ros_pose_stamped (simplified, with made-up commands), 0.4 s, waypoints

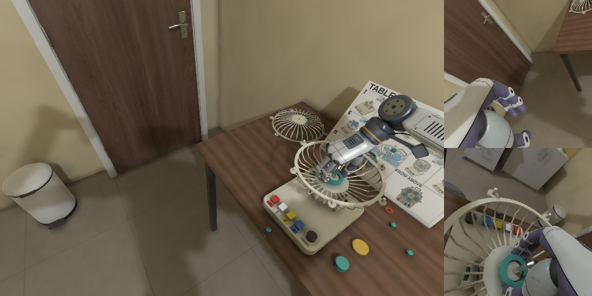R 586 -238 139, 0 0 -100, -34 94 0, 44, tips 14 17 124, 24 76 125, 7 76 125, -10 41 57, -21 40 52. L 279 450 426, 0 -1 -100, -100 0 0, 26, tips 15 -26 124, 24 -67 126, 6 -67 125, -10 -40 66, -22 -39 59. Base. Head 10 44. Camera 130 15 638, 71 13 -69, 17 -98 0
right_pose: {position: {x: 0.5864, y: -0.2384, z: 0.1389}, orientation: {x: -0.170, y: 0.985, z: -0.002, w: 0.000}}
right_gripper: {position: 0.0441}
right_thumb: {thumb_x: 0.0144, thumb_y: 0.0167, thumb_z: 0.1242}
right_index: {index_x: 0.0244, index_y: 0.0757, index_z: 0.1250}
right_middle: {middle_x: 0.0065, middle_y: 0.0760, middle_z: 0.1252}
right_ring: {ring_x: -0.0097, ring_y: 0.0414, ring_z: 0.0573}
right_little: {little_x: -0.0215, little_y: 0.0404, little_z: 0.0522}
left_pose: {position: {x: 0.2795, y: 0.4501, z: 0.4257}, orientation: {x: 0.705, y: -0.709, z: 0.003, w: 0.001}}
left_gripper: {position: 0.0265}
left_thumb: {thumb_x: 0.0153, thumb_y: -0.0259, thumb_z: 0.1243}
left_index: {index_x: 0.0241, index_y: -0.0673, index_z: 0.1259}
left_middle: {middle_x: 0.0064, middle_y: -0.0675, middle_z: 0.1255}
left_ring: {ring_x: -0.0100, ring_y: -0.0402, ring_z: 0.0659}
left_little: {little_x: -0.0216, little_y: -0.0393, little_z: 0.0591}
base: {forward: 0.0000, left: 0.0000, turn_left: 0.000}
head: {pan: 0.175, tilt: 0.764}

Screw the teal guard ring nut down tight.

right_pose: {position: {x: 0.5868, y: -0.2392, z: 0.1379}, orientation: {x: 0.256, y: 0.967, z: 0.000, w: 0.004}}
right_gripper: {position: 0.0296}
right_thumb: {thumb_x: 0.0161, thumb_y: 0.0360, thumb_z: 0.1205}
right_index: {index_x: 0.0230, index_y: 0.0650, index_z: 0.1231}
right_middle: {middle_x: 0.0062, middle_y: 0.0641, middle_z: 0.1221}
right_ring: {ring_x: -0.0106, ring_y: 0.0428, ring_z: 0.0555}
right_little: {little_x: -0.0214, little_y: 0.0410, little_z: 0.0509}
left_pose: {position: {x: 0.2800, y: 0.4499, z: 0.4256}, orientation: {x: 0.705, y: -0.709, z: 0.003, w: 0.001}}
left_gripper: {position: 0.0270}
left_thumb: {thumb_x: 0.0153, thumb_y: -0.0260, thumb_z: 0.1243}
left_middle: {middle_x: 0.0063, middle_y: -0.0679, middle_z: 0.1254}
left_ring: {ring_x: -0.0100, ring_y: -0.0402, ring_z: 0.0658}
left_little: {little_x: -0.0214, little_y: -0.0393, little_z: 0.0592}
